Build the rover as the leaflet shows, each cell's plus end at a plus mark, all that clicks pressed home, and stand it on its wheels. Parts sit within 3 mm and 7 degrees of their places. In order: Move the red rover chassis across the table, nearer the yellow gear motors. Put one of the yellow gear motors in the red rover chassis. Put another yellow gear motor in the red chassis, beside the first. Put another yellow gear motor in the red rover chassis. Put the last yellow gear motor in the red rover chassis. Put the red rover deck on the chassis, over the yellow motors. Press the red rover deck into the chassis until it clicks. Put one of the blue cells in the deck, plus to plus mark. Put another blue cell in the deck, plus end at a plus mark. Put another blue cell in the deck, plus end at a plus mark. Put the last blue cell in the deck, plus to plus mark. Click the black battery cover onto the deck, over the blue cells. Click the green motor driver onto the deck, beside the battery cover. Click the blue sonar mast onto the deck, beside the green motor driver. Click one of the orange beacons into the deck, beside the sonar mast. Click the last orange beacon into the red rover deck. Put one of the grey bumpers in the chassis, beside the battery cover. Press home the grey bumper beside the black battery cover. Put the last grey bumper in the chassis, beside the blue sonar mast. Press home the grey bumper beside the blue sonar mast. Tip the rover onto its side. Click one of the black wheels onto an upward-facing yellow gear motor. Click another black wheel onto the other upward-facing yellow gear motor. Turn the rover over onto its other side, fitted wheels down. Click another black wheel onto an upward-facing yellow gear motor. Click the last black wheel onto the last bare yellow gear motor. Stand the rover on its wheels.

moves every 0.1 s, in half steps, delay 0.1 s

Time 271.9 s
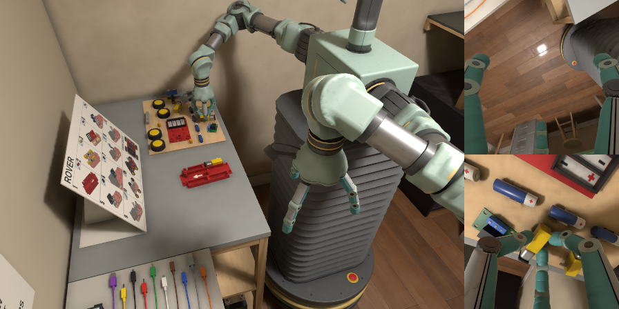C542 R462701537500600500483500599020t500479646i515510645m488508644e502617589 L531630358500600500472500596142t500582647i571459647m429459647e589597326

R505440489500510500500i488486491
R507430475500526500500t500515493m506492495
R514442444500556500500
R521460412500586500500
R526480388499610498500t500516493i489485492m505492497
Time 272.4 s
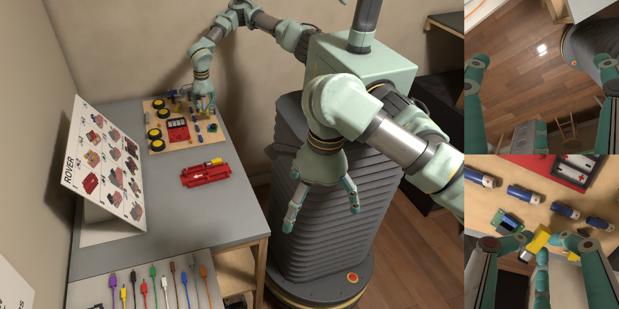C542 R463691532500600500501500600018t500479646i514510645m489508643e500612587 L531630358500600500472500596142t500582647i571459647m429459647e589597326

R531490378499622498500
R532494372499628498500
R532494372500630500500i490485491m504492496
R533494371500632500500
R534494368500634500500t500517492i490485491m503492497
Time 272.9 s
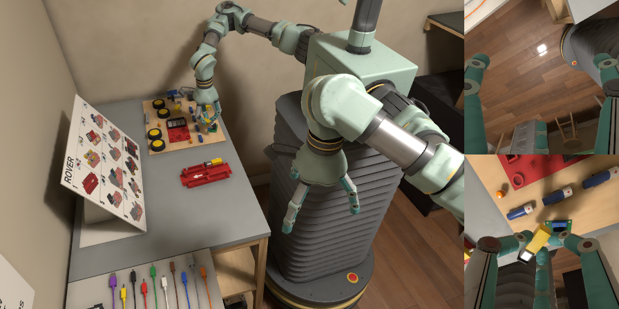C542 R468689510500600500567500574018t500478646i514509645m489507644e489613575 L531630358500600500472500596142t500582647i571459647m429459647e589597326

R534494365498634501500
R534494365497636500500
R533494366497636500500i491484491m502492497
R533494366499636498500
R533492366500636500500
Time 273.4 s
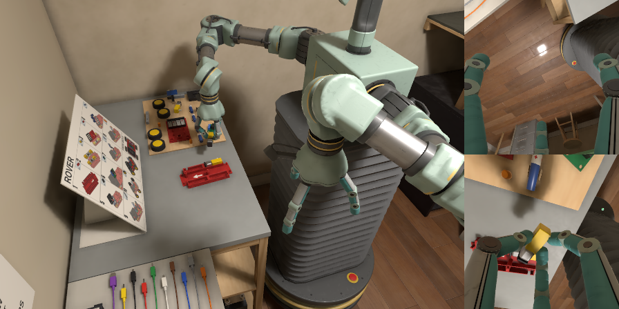C542 R474688484500600500600500492018t500478646i514509645m489507644e476620553 L531630357500600500472500596142t500582647i571459647m429459647e589597326

R534494365500636500500m501492498
R531502375498632501500
R531514388497624500500
R523534415497596500500
R515554445
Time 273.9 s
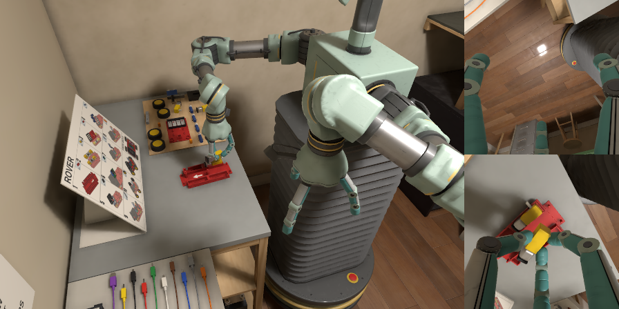C542 R479689458500600500556500417019t500478646i514509645m488507644e470629527 L531630357500600500472500596142t500582647i571459647m429459647e589597326

R509552471
R505534489t501518491i491484492m500492498
hold
hold
hold
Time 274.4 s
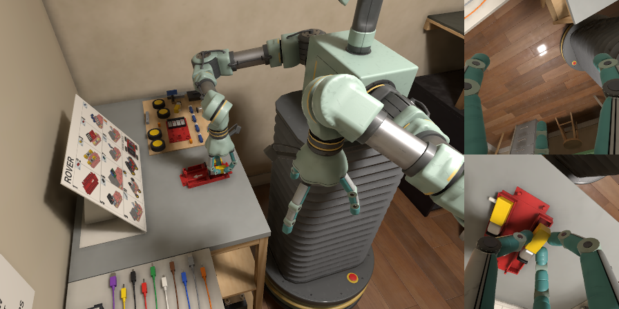C542 R481697450500600499533499406019t500478646i514509645m488507644e470637520 L531630357500600500472500596142t500582647i571459647m429459647e589597326

hold
R502498503500502500500
hold
R502502503503494500500
R506506501503484500500
R506508501504482499500
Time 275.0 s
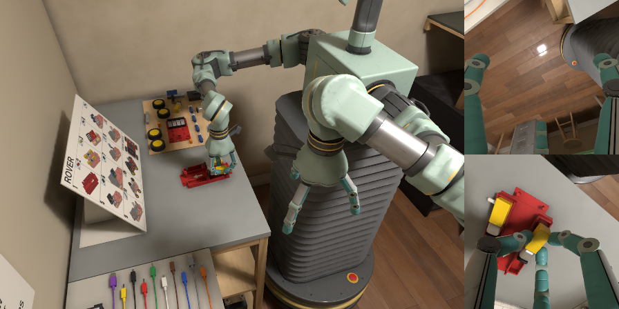C542 R481697450500600500534500406019t500478646i514509645m488507644e470637520 L531630357500600500472500596142t500582647i571459647m429459647e589597326

R506504501502488499500
R502506503
R502512503
R502514503
hold
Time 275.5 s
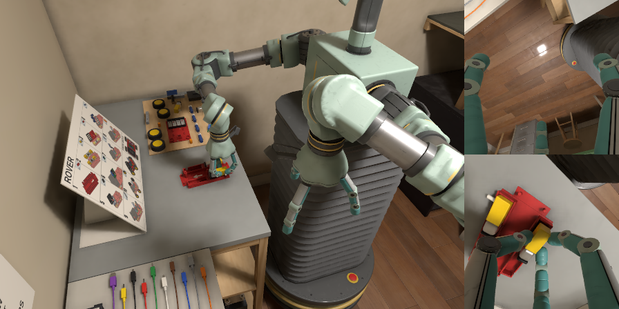C542 R482699450501600501541501409019t500478646i514509645m488507644e471638519 L531630357500600500472500596142t500582647i571459647m429459647e589597326

R501502502
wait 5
R501498504
hold
hold
hold
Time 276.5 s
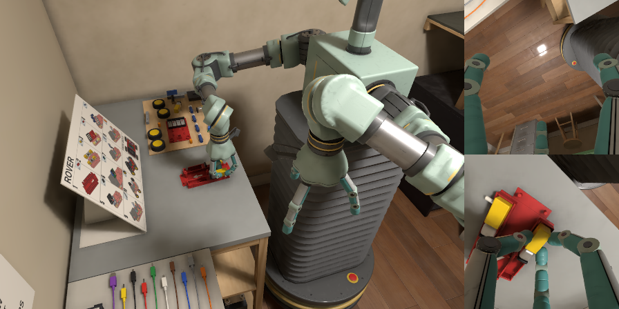C542 R482700450501600501541501409019t500478646i514509645m488507644e471638519 L531630357500600500472500596142t500582647i571459647m429459647e589597326

hold
R501502502t501525486i487482489m504490496
R501506502t501523487i484487489m509492494
Rt500508497i495494497m503496498
Rt500498501i501499500m499500500
Rt500497500i503500500m497500500
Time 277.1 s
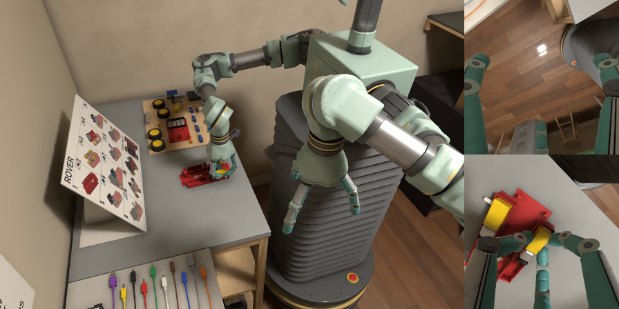C542 R482702450501600501541501409020t500478647i514510645m489508644e471639519 L531630357500600500472500596142t500582647i571459647m429459647e589597326

Rt500496500i504501500m496501500
Rm496501500
Rt500498500i503501500
Rt500501500
Rt500501500i501500500
Ri502501501m496502501
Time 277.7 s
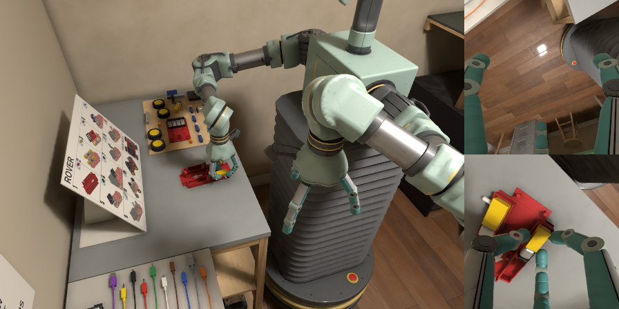C542 R482702450501600501541501409028t500475646i519512645m484509644e471639519 L531630357500600500472500596142t500582647i571459647m429459647e589597326

Ri503501501m495503502
Rm495503502
Ri503501501
hold
Ri503501501
R502494503
R502476503
